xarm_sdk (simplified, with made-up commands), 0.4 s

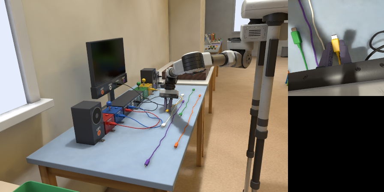R 630 93 15, 2 43 -90, 100 -4 0, 16. Base. Camera 301 1341 500, 34 -89 -29, -94 -34 -6
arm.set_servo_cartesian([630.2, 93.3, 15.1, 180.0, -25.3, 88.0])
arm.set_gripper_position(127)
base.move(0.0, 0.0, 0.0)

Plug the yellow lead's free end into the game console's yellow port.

arm.set_servo_cartesian([630.8, 92.0, 25.8, 179.5, -25.0, 87.2])
arm.set_gripper_position(0)
